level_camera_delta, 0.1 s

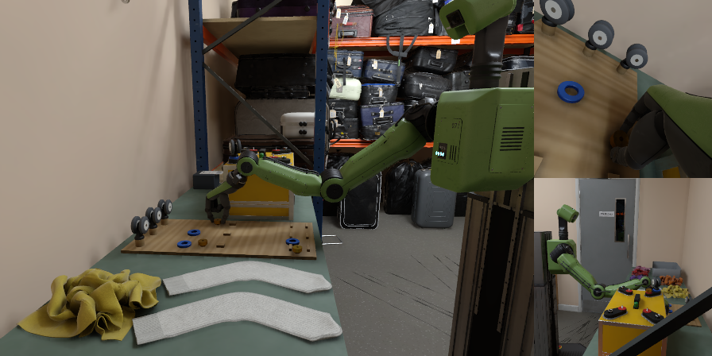R -166 363 1059, 0 100 0, -94 0 33, 11, tips 15 30 124, 15 68 125, 7 44 73, -10 40 66. Base. Camera 391, 0 20 98, 100 0 0

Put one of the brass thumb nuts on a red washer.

R500500500500500500489t502520493i503480494m500500497r500500497 B500500500
